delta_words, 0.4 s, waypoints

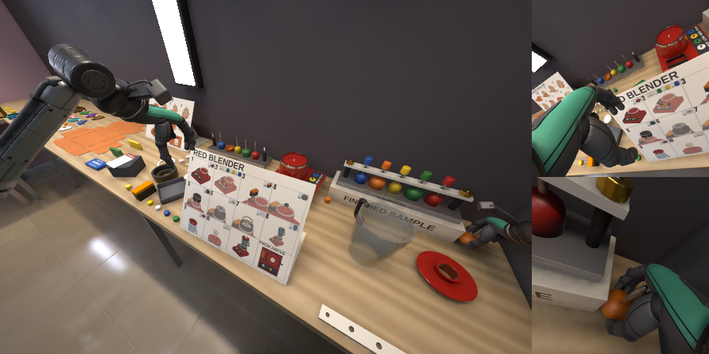R 682 533 329, -10 99 10, 72 0 70, 47, tips 15 16 124, 24 78 125, 6 79 125, -10 41 58, -21 40 53. L -219 237 390, 0 100 0, -25 0 -97, 64, tips 15 -7 124, 24 -86 125, 6 -86 126, -10 -40 66, -21 -39 60. Base. Head 0 36. Camera 571, 0 63 78, 100 0 0

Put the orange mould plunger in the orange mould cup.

R up 31 tipaway 0 close 15t501510499i499493499m500495499r500501498l500500500 L right 0 open 1t500500500i500500500m500500500l500500500 B500500500 E499499
